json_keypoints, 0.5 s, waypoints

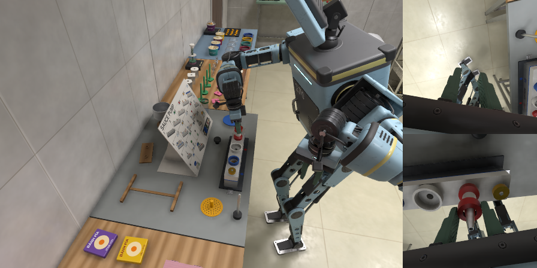R 371 -35 142, -21 5 -98, -20 -98 0, 37. L 254 403 278, 0 0 -100, 72 -70 0, 29. Base. Camera 630 904 916, -7 -76 -64, -99 11 -3
{"right": {"points": [396.2, -40.6, 259.0, 377.3, -7.0, 141.8, 365.7, -63.0, 141.6]}, "left": {"points": [254.0, 402.6, 397.6, 271.6, 385.6, 277.6, 236.5, 419.7, 277.6]}, "base": [0.0, 0.0, 0.000]}

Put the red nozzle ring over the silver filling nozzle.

{"right": {"points": [395.1, -39.4, 251.7, 376.4, -10.4, 134.0, 366.2, -59.7, 134.3]}, "left": {"points": [254.1, 402.6, 397.5, 271.5, 385.4, 277.6, 236.5, 419.6, 277.5]}, "base": [0.3, 0.1, 0.000]}
